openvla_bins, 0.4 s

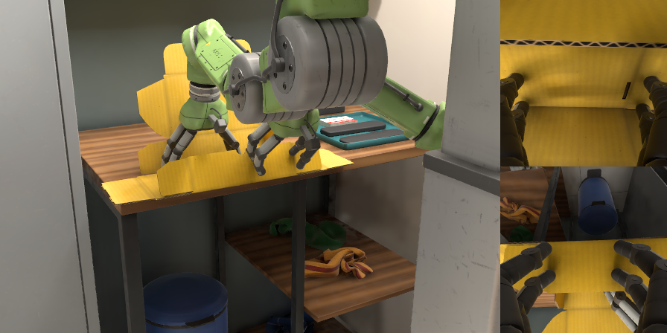R 54 -13 1112, -22 67 71, -91 14 -40, 68, tips 18 -42 146, 18 41 146, -18 41 146, -18 -43 146. L -98 -4 1169, -7 88 48, -91 14 -40, 126, tips 19 74 146, 18 -74 146, -18 -75 147, -18 73 147. Base. Camera 1183, -1 -95 -32

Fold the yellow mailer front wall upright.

121 132 146 120 128 125 138 128 128 128 128 128 128 128 129 128 128 129 129 128 128 128 128 128 128 237 128 128 128 128 128 128 128 128 128 128 128 128 128 128 128
